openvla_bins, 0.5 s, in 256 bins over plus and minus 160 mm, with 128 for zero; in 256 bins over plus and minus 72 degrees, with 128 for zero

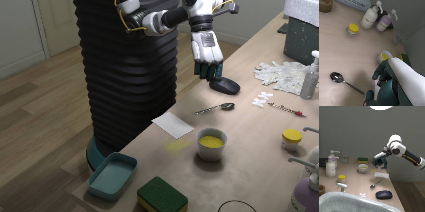R 139 -75 874, -3 76 65, 26 63 -73, 14, tips 17 26 106, 17 67 108, 6 43 74, -10 40 66, -21 39 60. Camera 546, 0 -82 -57

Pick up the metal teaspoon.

128 136 135 128 128 128 39 128 128 128 128 128 128 128 128 128 128 128 128 128 128 128
